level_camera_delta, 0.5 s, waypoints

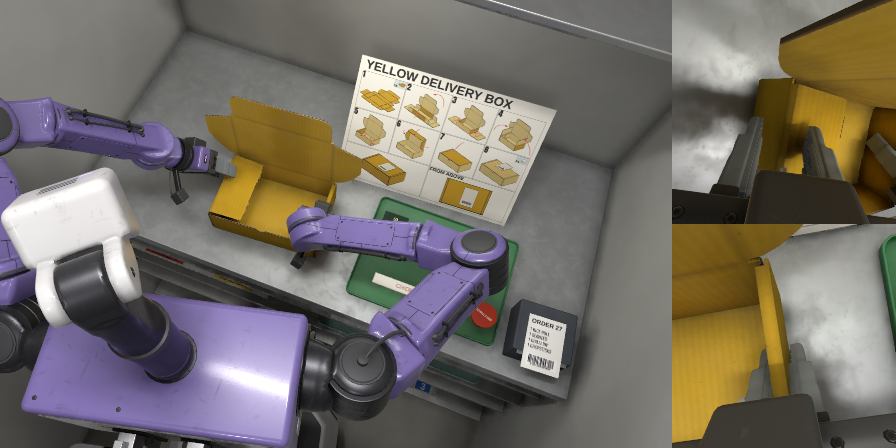R 10 1158 558, 16 83 53, 96 0 -29, 13. L -224 1098 645, 52 82 23, 84 -46 -27, 38. Base. Camera 1186, 3 91 42, 100 -3 0

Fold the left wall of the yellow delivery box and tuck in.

R500502502502500499521 L514523493529492523497
